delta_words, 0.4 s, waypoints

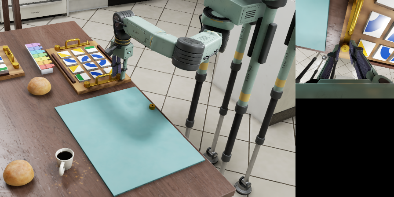R -15 939 1456, 0 100 0, -72 0 69, 27. Base. Camera 986, 7 59 81, 99 -11 0

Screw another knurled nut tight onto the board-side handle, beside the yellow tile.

R up 1 ccw 46 B500500500
